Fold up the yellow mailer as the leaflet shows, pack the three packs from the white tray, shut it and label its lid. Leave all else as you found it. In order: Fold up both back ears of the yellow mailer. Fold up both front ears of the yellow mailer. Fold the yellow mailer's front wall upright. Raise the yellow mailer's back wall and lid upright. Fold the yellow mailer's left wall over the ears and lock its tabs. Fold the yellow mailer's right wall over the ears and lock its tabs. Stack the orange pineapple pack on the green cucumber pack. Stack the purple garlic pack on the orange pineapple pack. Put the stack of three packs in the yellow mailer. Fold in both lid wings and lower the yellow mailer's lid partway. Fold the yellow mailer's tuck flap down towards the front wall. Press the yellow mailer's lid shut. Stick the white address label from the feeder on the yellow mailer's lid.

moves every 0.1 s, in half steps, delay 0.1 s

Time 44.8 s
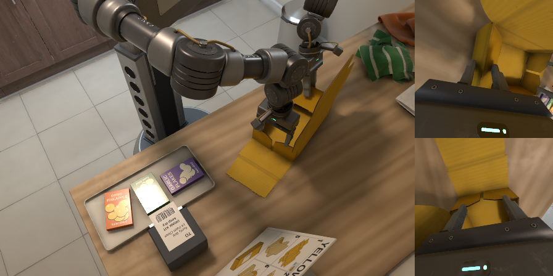C557 R544725396500600500420500560080e493629375 L578729441514590459443473422036e594637516

L501532496531500480500
L504538495528498481500
L511544493519498488500
L516542491510500497500
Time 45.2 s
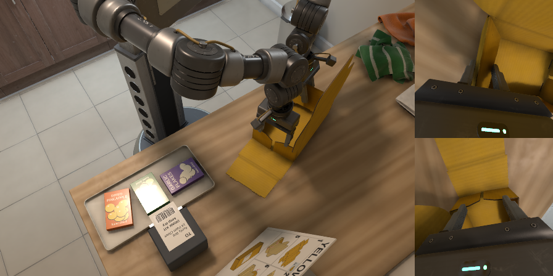C557 R544725396500600500420500560081e493629375 L578734441526593476441495419036e588637502

L513528494
hold
hold
L506504502501500498495
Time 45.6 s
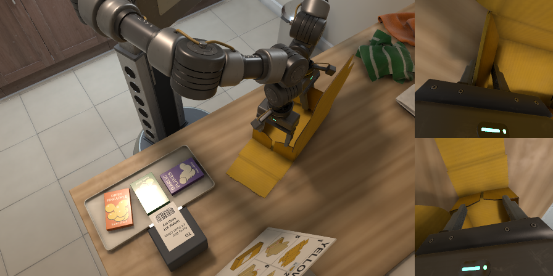C557 R544725396500600500420500560081e493629375 L579739439527594479441499419036e586641499

L507504503
L511506504
L514506507497500497495e504498508
L518508509496500494500
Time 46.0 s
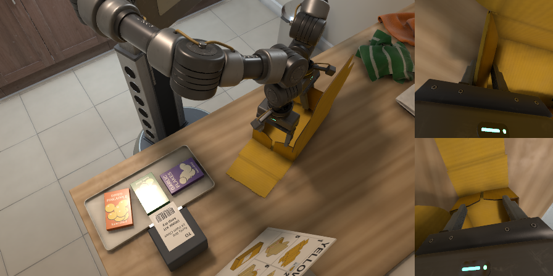C557 R544725396501600500420500560081e493629375 L580739440528594480441500419032e586640499

L522508510496500494495
L522508510
L520508510495500496495
R498522499
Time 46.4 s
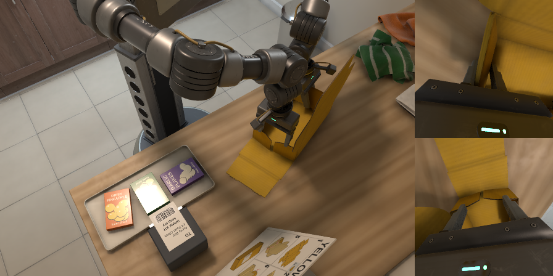C557 R544725396501600500420500560081e493630375 L581739441528594480442500419026e586640499

L515508506496502494495
hold
L512508502497502497495
hold
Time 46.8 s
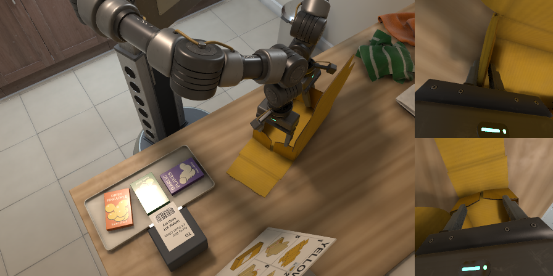C557 R544725396501600500420500560081e493630375 L581739441529594480442500419019e587640500

L511508500497502497495
hold
L509508499497502497495
hold
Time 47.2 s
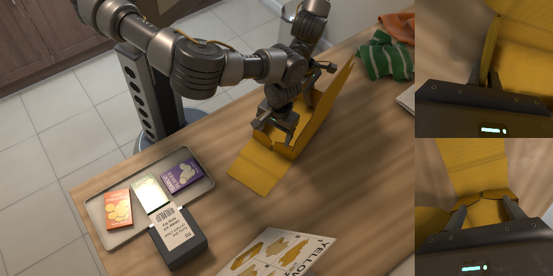C557 R544725397500600500420500560081e493630375 L582739442529594479441500419015e587640500

L508508496497500497495
hold
hold
L506508496497500497496
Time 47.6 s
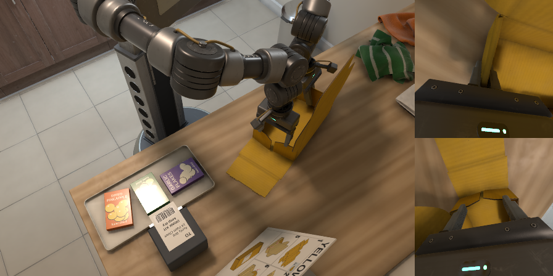C557 R544725397500600500420500560081e493630375 L582739442529593479441500419012e587640501

hold
hold
L501508492500500500518
L498508489503500503500
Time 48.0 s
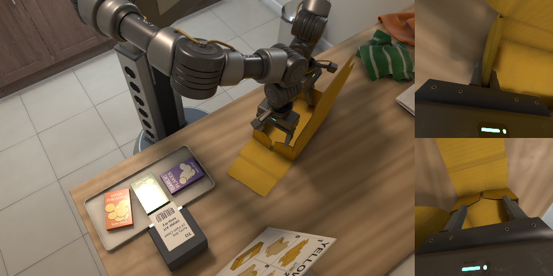C557 R544725397500600500420500560081e493629375 L582739442529594479441500419010e587640501

L495508485504500506500
L492508486504500506500
L497506490503500503500
hold
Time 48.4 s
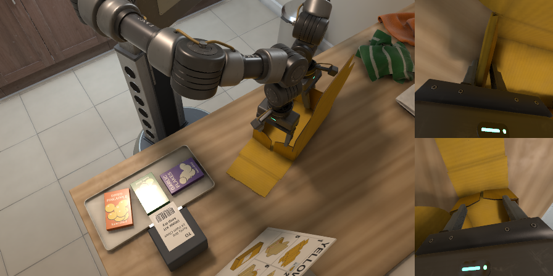C557 R544725397500600500420500560081e493629375 L580740440525595482441500419029e586640499

hold
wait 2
L503504499498500499495
L504504500
L506504502497498497500
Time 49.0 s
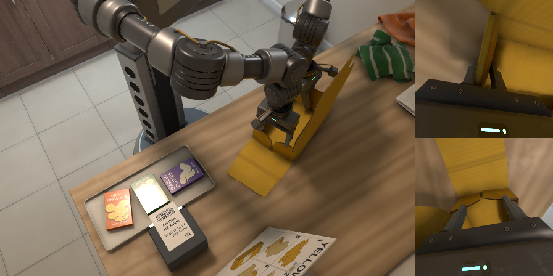C557 R544725397500600500420500560081e493629375 L581740440525595482441500419028e586640499

L507502503496498494500
L509504503495500492500
L511504504493502491500
hold
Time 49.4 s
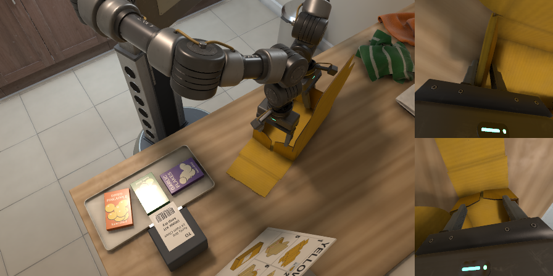C557 R544725397501600500420500560081e493629375 L581740441528594480442500419028e586640499

L509508505495502496495
hold
L507508503497502497495
hold
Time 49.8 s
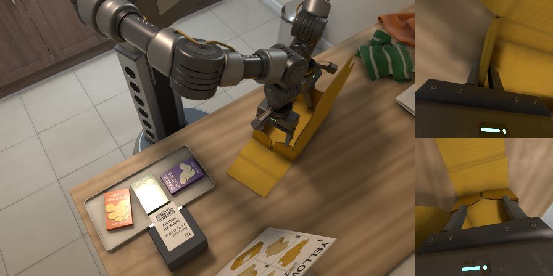C557 R544725397501600500420500560081e493629375 L582739441529593479442500419019e587640500

L504508500497502497495
hold
L503508497497502497496
hold
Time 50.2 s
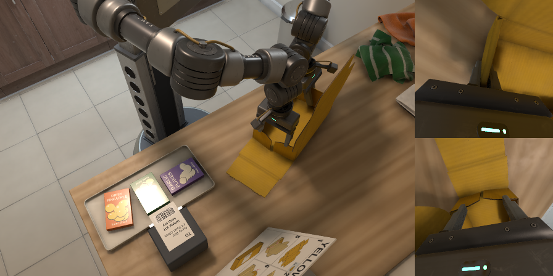C557 R544725397500600500420500560081e493629375 L582739442530593479441500419012e587640501

L501508496498500499497
hold
L501508496499500497497
hold
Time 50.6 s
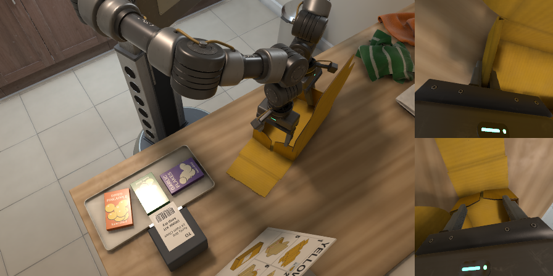C557 R544725397500600500420500560081e493629375 L582739442529593479441500419010e587640501

L500508494498500499497
hold
hold
hold
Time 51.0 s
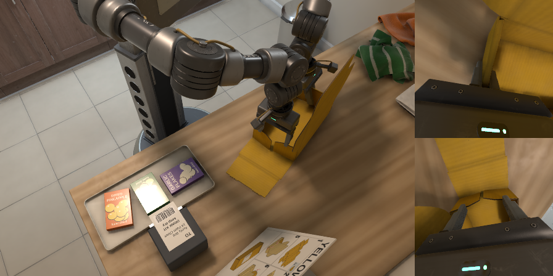C557 R544725397500600500420500560080e493629375 L582739442529593479441500419009e587640501

hold
L502512494494500493500
L502516494492500488500
L501522496
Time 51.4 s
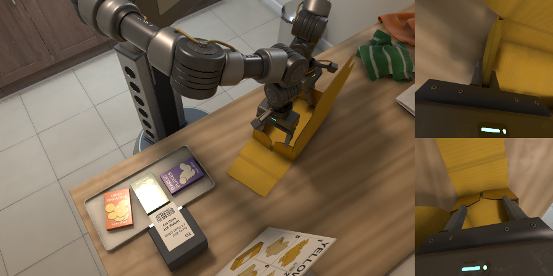C557 R544725397500600500420500560080e493629375 L582739442530593478441500419009e587640501

L501530496
L501538496
L501544496
L501548496
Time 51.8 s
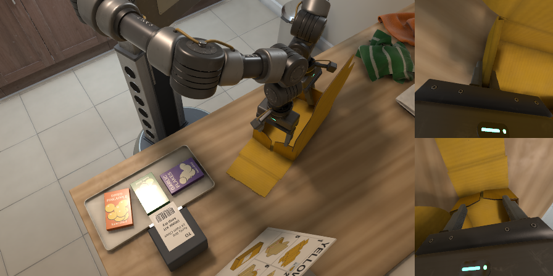C557 R544725397501600500420501560080e494630375 L583739442531592477441500419009e587641501

L501550496
R507506494 L506506496502500501500
L506506496
L509506493497500497509
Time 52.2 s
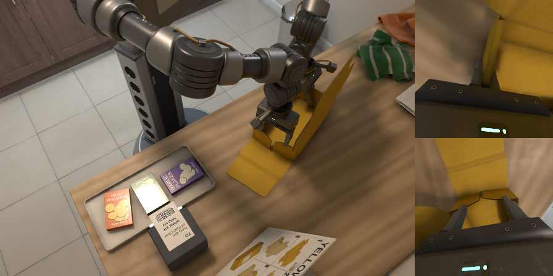C557 R544724396500600500420500560081e493629375 L583739441530593478441501420009e587641501

hold
hold
hold
hold
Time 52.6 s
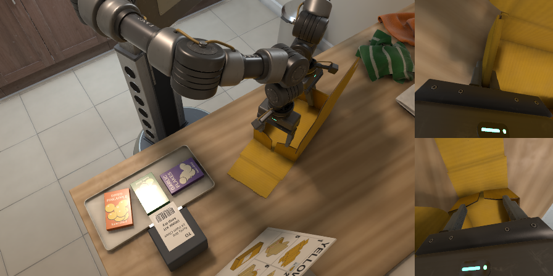C557 R544724396500600500420501560081e493629375 L583740441530593478441500420009e587641501

L498510499495498496500
L496514500496498494500
L496514500496498494500
L496514500
hold
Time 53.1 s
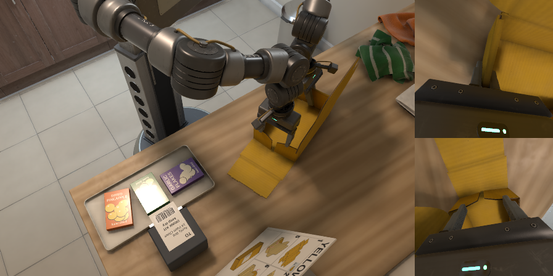C557 R544724396500600500420501560081e493629375 L583740441530593478441500419009e587641501

hold
hold
hold
hold
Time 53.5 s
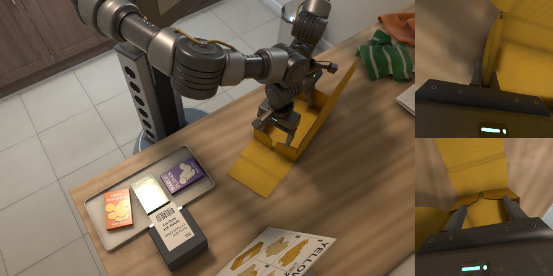C557 R544724396500600500420501560081e493629375 L583740441530593478441500419009e587641501

hold
L501514498493500491500
L505514498492500488500
L507522498492500488500
